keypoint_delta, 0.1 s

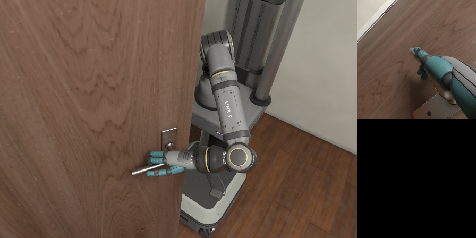R -15 603 398, -48 87 12, -85 -49 20, 0, tips 54 80 67, 19 67 88, 4 71 93. Camera 1583, 4 71 70, 100 -5 0

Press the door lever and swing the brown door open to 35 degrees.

R510500480499499497499499497t500500500i500500500m500500500
